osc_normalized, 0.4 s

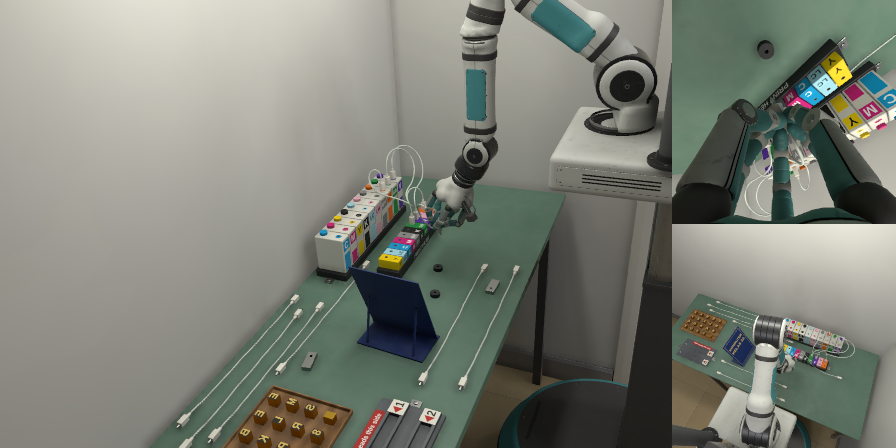R 473 61 939, 47 -3 -88, 87 -14 46, 5, tips 0 -10 141, 11 -4 149, 8 7 143, -10 7 143, -12 -5 149. Base. Camera -80 1467 1775, 46 -75 -48, -87 -48 -10

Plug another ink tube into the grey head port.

[0.333, -0.161, -0.074, -0.066, -0.399, 0.154, 1.00, 0.000, 0.000, 0.000, 0.000, 0.000, 0.000, 0.000, 0.000, 0.000, 0.000, 0.000, 0.000, 0.000, 0.000, 0.000, 0.000, 0.000, 0.000]
